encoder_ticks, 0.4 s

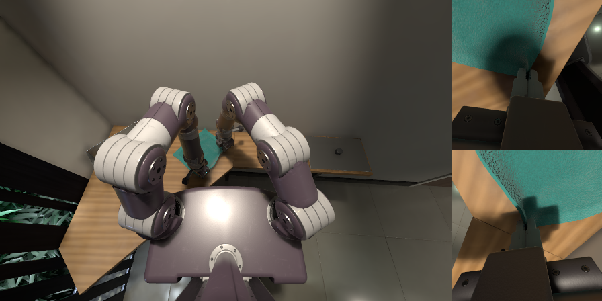R joints -28 56 21 83 0 19 -101, 432 6 847, 1 0 -100, 77 63 1, 4. L joints -16 24 63 99 1 -7 -25, 285 126 846, 1 0 -100, -64 -77 0, 5. Torso joints 803. Base. Head 0 63. Camera 7 1 1658, 45 0 -89, 0 -100 0
1732,2685,2291,2996,2047,2262,895,4,1866,2326,2763,3176,2063,1968,1762,5,803,0,0,2048,2050,2764

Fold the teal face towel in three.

1741,2541,2375,3014,2048,2305,890,2,1900,2256,2662,3294,2021,2021,1694,0,810,0,0,2048,2050,2764
